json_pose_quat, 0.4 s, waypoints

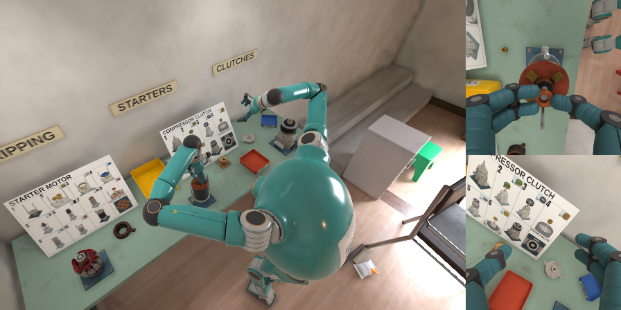R 452 -279 350, 74 -6 -67, 27 -89 37, 85, tips 0 -52 146, 12 50 147, -12 50 147. L 450 88 183, 0 0 -100, -97 26 -1, 12, tips 0 17 129, 12 -12 131, -12 -12 131. Base. Camera -79 554 1087, 39 -56 -73, -82 -58 0
{"right": {"position": [0.452, -0.279, 0.350], "rotation": [0.119, 0.892, 0.202, 0.385], "gripper": 0.085, "thumb": [0.000, -0.052, 0.146], "index": [0.012, 0.050, 0.147], "middle": [-0.012, 0.050, 0.147]}, "left": {"position": [0.450, 0.088, 0.183], "rotation": [0.001, -0.610, 0.792, -0.003], "gripper": 0.012, "thumb": [0.000, 0.017, 0.129], "index": [0.012, -0.012, 0.131], "middle": [-0.012, -0.012, 0.131]}, "base": [0.000, 0.000, 0.000]}

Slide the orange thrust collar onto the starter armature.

{"right": {"thumb": [0.000, -0.051, 0.146], "index": [0.012, 0.051, 0.147], "middle": [-0.012, 0.051, 0.147]}, "left": {"position": [0.450, 0.088, 0.172], "gripper": 0.000, "thumb": [0.000, 0.014, 0.128], "index": [0.012, -0.008, 0.129], "middle": [-0.012, -0.009, 0.129]}}
